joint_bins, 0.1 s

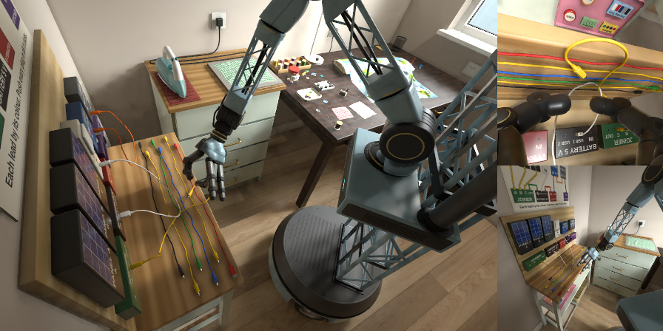R joints 9 46 17 119 -91 -33 -59, 659 253 798, 18 72 -67, -93 34 11, 22, tips 0 -23 158, 30 124 158, 0 22 160, -30 125 157. Torso joints 447. Base. Camera 335 702 1519, 18 -64 -75, -92 -37 10

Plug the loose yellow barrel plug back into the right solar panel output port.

127 128 128 129 131 130 123 36 128 128 128 128 128 128 128 128 128 128 128 128 128 128 128 128
